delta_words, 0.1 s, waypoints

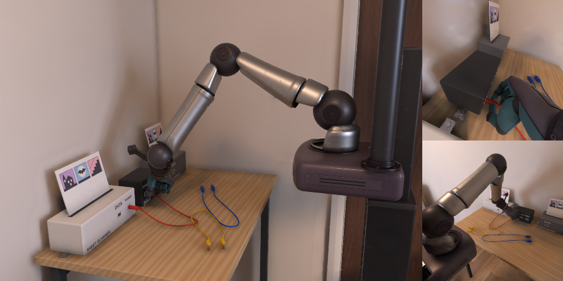R -213 520 1319, -38 92 12, 30 0 95, 0, tips 17 36 106, 18 56 108, 7 45 63, -10 43 56, -22 42 51. Base. Camera 551, 0 24 97, 100 1 0

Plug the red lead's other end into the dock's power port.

R right 14 up 23 away 2 open 7t500494500i500506500m500500502r500500501l501499501 B500500500
